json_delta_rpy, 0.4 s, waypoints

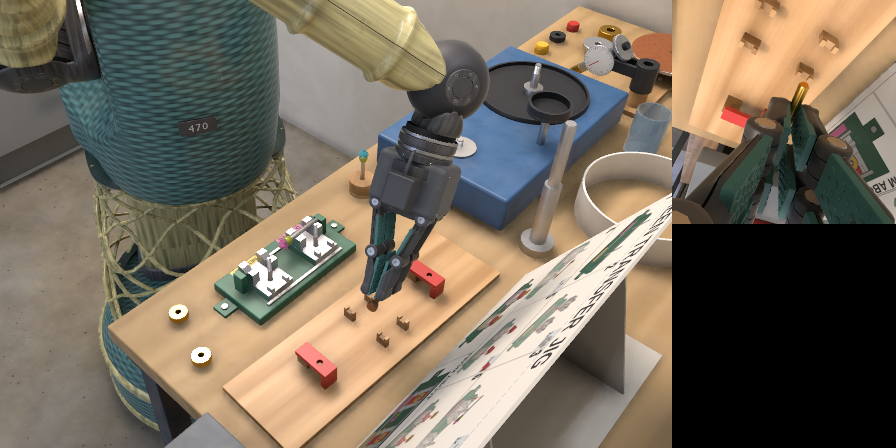R 652 132 108, 31 -39 -87, 78 62 1, 5. Camera 1137 -105 697, -68 25 -68, 34 94 1

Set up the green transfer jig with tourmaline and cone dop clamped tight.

{"arm": {"position": {"x": -36.3, "y": -32.4, "z": 4.0}, "rotation": {"roll": 0.1, "pitch": 0.2, "yaw": 49.4}, "grip": 0.00}}
